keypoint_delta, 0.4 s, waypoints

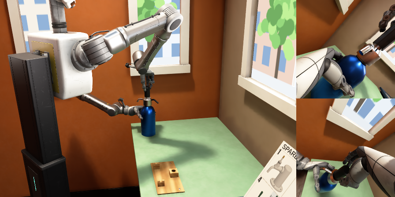R -23 487 1650, 1 100 -1, 43 0 91, 44, tips 14 21 134, 26 81 135, 6 81 135, -11 44 70. L -21 670 1652, 63 17 -75, -77 0 -64, 89, tips 10 4 134, 24 -101 135, 6 -102 135, -11 -102 132. Base. Camera 1564, -1 32 95, 100 3 0

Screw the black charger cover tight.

R502500499551501506444500496t500500500i499501500m500500500r500500501 L500503500511499509488499489t504466502i497522499m499511499r500505500 B500500500
